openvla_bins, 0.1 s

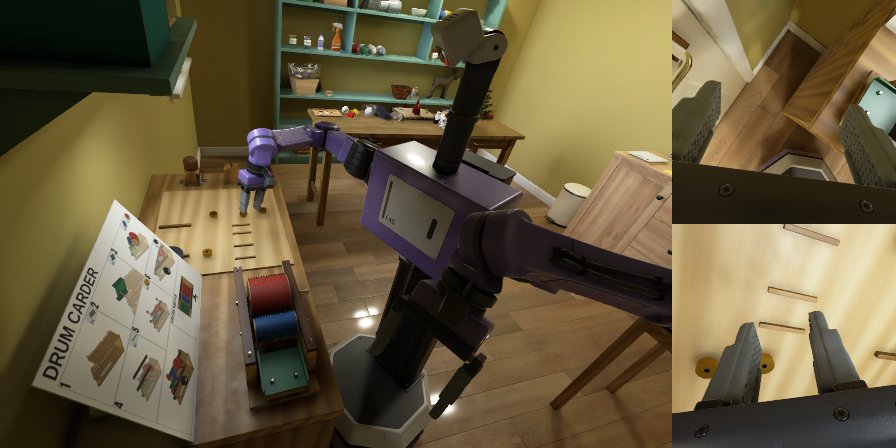R -270 -53 1033, -29 83 48, -67 18 -72, 39. L 95 201 437, -48 85 21, -66 -51 55, 94. Base. Camera 698, 13 -80 -58

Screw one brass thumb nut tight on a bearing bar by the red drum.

134 123 142 132 127 116 106 128 128 128 128 128 128 255 128 128 128
